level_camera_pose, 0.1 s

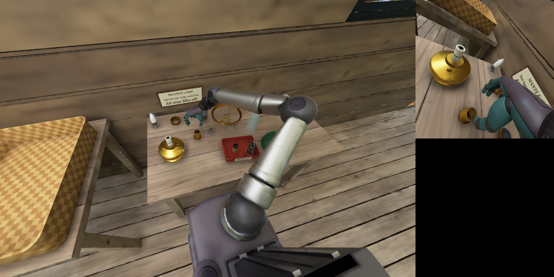R -79 594 573, -1 100 -1, -97 0 22, 57, tips 15 10 124, 24 83 126, 6 83 126, -10 40 66, -21 39 59. Base. Head -17 52. Camera 729, 0 79 62, 100 0 0
R480649393499600499403500522057t500500500i500500500m500500500r500500500l500500500 B500500500 E500500

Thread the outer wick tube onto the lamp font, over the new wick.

R483660396500600500403500526057i500501500m500501500
